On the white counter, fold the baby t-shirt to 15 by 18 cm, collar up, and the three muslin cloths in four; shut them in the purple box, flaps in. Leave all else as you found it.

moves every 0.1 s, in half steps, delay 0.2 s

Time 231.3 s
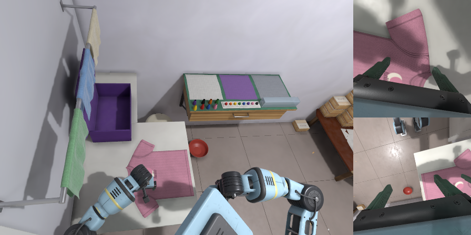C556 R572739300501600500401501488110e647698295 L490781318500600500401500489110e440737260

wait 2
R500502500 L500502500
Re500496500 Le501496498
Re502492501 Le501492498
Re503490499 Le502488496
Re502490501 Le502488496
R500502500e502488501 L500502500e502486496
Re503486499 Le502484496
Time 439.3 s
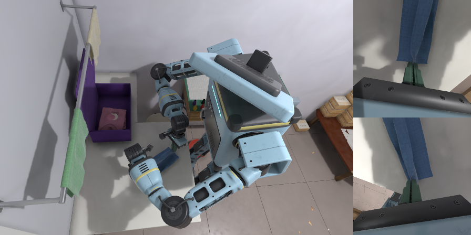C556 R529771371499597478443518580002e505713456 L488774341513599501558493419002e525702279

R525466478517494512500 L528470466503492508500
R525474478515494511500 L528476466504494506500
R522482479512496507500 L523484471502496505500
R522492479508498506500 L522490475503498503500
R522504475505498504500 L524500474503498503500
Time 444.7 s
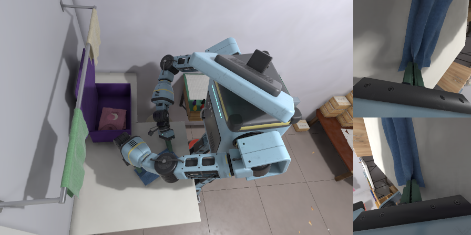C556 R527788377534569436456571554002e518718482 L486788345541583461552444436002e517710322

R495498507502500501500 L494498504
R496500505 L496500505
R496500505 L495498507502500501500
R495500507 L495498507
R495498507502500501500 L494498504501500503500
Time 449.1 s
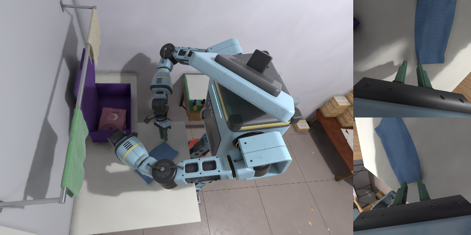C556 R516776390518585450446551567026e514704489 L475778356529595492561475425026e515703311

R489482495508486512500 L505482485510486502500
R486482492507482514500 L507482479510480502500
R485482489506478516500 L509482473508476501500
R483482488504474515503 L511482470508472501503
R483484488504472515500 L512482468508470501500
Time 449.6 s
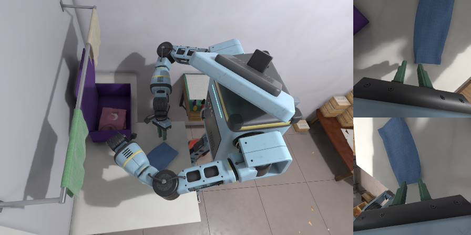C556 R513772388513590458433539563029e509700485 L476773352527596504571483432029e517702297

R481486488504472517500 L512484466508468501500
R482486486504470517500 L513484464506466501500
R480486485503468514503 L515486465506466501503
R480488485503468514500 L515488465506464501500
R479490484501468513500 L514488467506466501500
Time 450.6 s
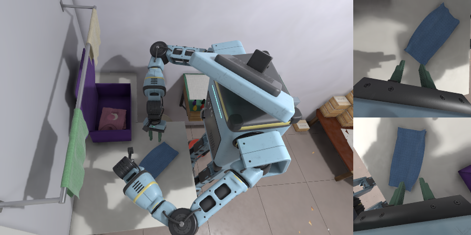C556 R502765380509594468403516517038e500692472 L483765335514595528598491483038e533703267

R480500481498476504500 L512502488504476502500
R480502481498478504500 L512502488504476502500
R479502478497478503500 L512502488504476502500
R480504476497478503500 L514504488504476502500
R480504476497478503500 L514504488504478502500
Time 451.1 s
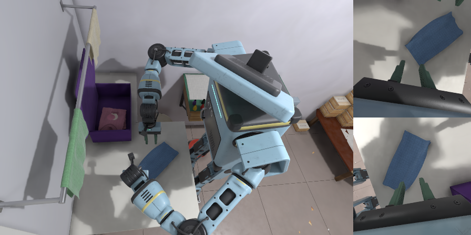C556 R497765375513594469401512495038e498692465 L486765331505594534600492506038e541703261

R478506475497478503500 L513506490504478502500
R477506473497476503500 L512506492503476503500
R480508472497476503500 L513506490503476503500
R480508472497478503500 L515508491504478502500
R479510469497478503500 L516510494504478502500
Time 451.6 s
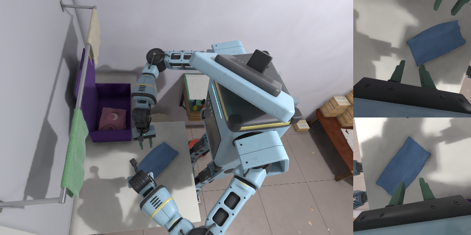C556 R491766368518593469404509473038e497694457 L490767329495593536596494527038e548704255

R477512468497478503500 L516512494502478501500
R478514466497478501500 L514514493502476501500
R476514466496478500503 L515514496501476503503
R476516466496478500500 L516516498501478503500
R476516466496478500500 L516518498502478501500
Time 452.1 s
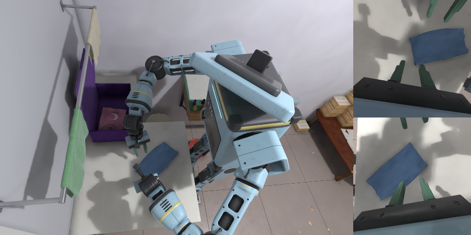C556 R485769360523593470412507453038e497697445 L494770327486592537588494547038e555705252

R476518464496476498500 L515518500502478501500
R481514472496482498500 L513514501502482501500
R490508487497492501500
L501502498
R500500500 L500500500
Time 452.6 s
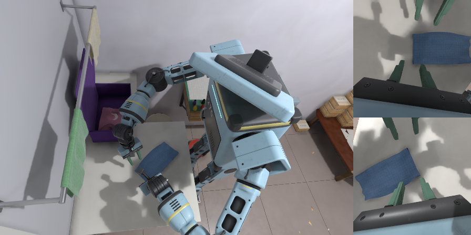C556 R480773351530591472422506438041e499701432 L498774326479591535578494563041e559707250

R500500500500500500500 L500500500500500500500
L500500500
hold
R503506497500496500500 L502506505500496500500
R505516493499490497500 L506516511501490503500
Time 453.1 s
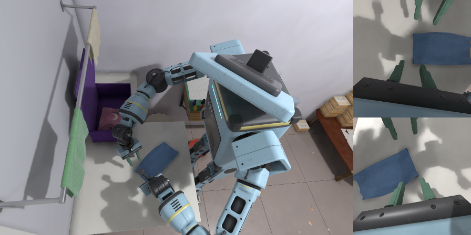C556 R480774351529591471422505437041e499701432 L498774326479591535578494563041e559707250

R507524490497486497500 L508524517503486503500
R506524487496486498500 L510524517503486503500
R507522490498488499500 L508522517503486503500
R507522490499488497500 L506522516503488503500
R504520491499490497497 L505520513502490501497
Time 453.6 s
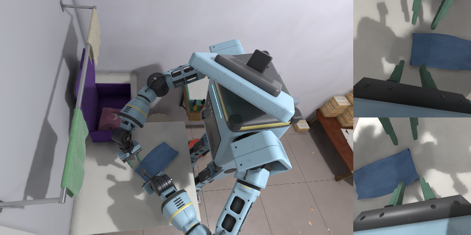C556 R481778349534590473429505430041e502705425 L499778330473590534571495570041e561712252

R506520492498492499500 L505520509502490501500e499510506
R504518495498494499500 L503520508502492501500
R503516497498494499500 L501516507
R502514496 L500514504499498502500
R501516498 L502516501
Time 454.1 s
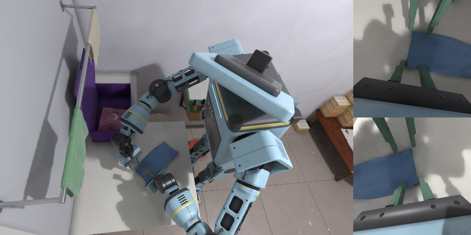C556 R483784347538589474435506424038e505708418 L500784333469589533565494576038e561715254

R501514498 L502514501
R501512498 L499512502
R500512500 L499512502
R500512500 L500512500
R500510500 L500510500
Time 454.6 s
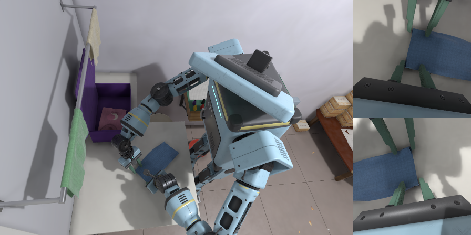C556 R483787346538589474436505423038e507709416 L500788333468589533564495576038e561717255

R502508501 L498510499
R500506500
L498506499
hold
hold
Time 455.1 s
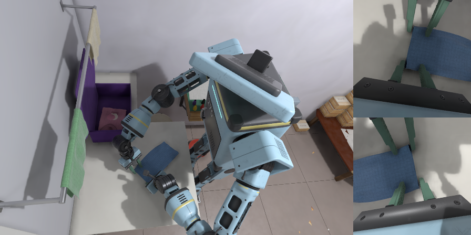C556 R483789346538589474436505423038e508710414 L500789333468589533564495576038e561718256

R502504501500500500497 L499506502501500498497
R504504502502500501494 L501506503501500498492
R505504504503500499500
R507504505501500498495 L506506507501500498497
R506504507
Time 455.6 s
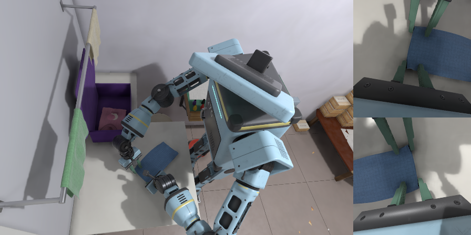C556 R483789346537589474436505424032e508710415 L500789333468589532564495577030e561718256

R506504507501500498497 L507506509503500499496
L507506509
R504504506503500499496 L506506507501500498496
L506506507
R503504503500500500497 L505506504501502498497
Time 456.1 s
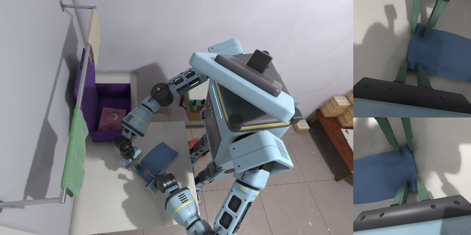C556 R484789347538589474436505424020e507710417 L501789334468589532564495577020e561719256

R504504506 L505506504
R502504505500500500496 L504506502500500500497
R503504503 L506506502
R503504503500500500497 L506506502501500498496
R502504505
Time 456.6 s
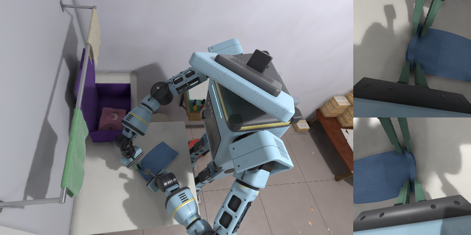C556 R485789348538589474436505424013e507710419 L502789335468589533564495576014e562719256

R500506504500500500497 L504506502498500499497
R503506503
R503506503500500500497 L504506502
R502506505 L504506502
R502506505 L505506504
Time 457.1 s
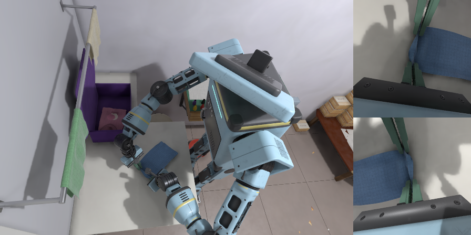C556 R485789349538589474436505424003e506710421 L502789336468589533565495576005e562719256

R502506505
R502506505 L504506502
L504506502
hold
hold
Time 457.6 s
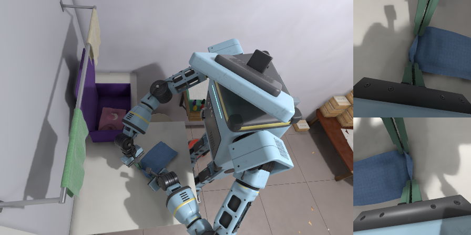C556 R486789349538589474436505423003e506711422 L503789337468589533565495576004e562720257

hold
R503504503 L502504501
R502502505 L504502502
R502496505 L504496502
R504490506499500502500 L505490504498498499495
R504484506 L504484506497498501500
R506480507497500501500 L505480509
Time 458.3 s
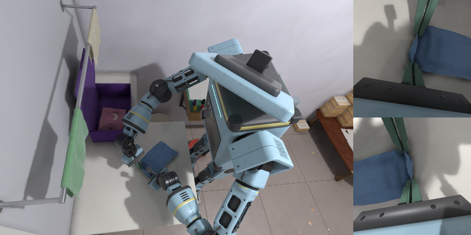C556 R486788350538589474436505424003e505710425 L504789337468589533564495576004e562720257

R508476508497500501500 L508476508497500503500
R507474509497500503500 L508474508
R509472510 L509472510497500503500
R511472509497500501500 L509472510
R507482505 L506482507497500501500
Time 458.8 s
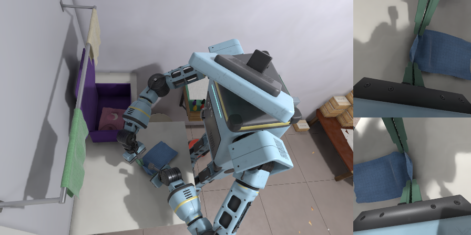C556 R488782352535589472436501423003e501707433 L505782339466589530564498577002e561719257

hold
hold
hold
hold
hold
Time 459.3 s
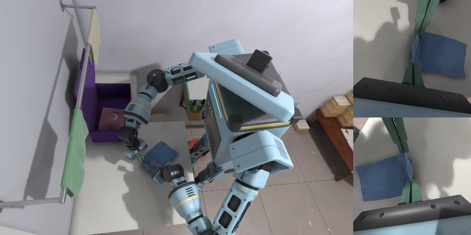C556 R489779353535589471436501423003e501706435 L506779340466589529564500577002e561719257

hold
R502502501
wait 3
R495510496503500497500 L497510497503502497500
R491520492507500494500 L492518492507500494500
R491522490509500493500 L492520488509500493500
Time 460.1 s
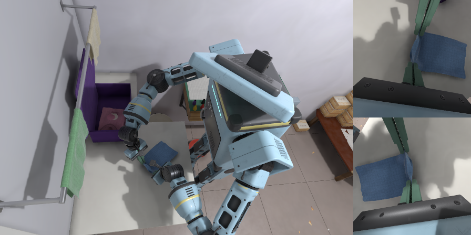C556 R489780353536589472436502423003e501706434 L506780340466589530564499576002e561719257

R491520490509500495500 L492520488509500493500
R492516492506500496500 L493516491507500494500
R494514493507500494500 L494514493507500494500
R494512493 L494512493506500496500
R496512494503500497500 L496510494504500495500
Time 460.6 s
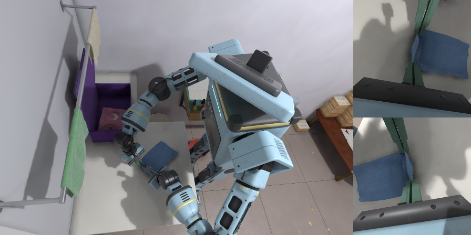C556 R486785351541589478436511424003e504708422 L504785338472589537564489576002e562718256

R496508498503502497500 L499508497
R498504499503500499510 L498504499501500498510
hold
R501500498500500500500
hold
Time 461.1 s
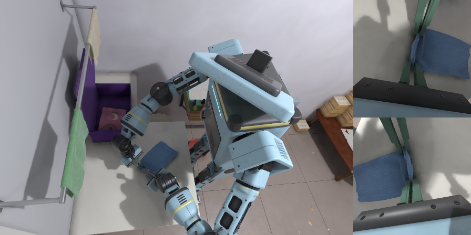C556 R486786350543588480437514424013e507709417 L503786337474588538564486576012e562718255

R500500500500500500511 L500502500500500500512
Le496494498
hold
R497500497499500502500 L499500497
R496502494498500504500 L496500494497500501500
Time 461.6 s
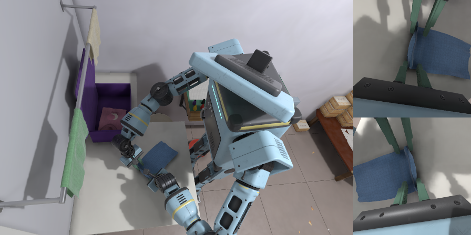C556 R486786350543588480436514424024e507709417 L503786337473588538564486576024e561717255

R491502490497500507500 L491500490492500503500
R487500486496500509500 L488500486489500504500
R484500482495500511500 L487500486488500503500
R485500480494500513500 L486500483486500503500
R486502481494500513500 L486502483486500503500
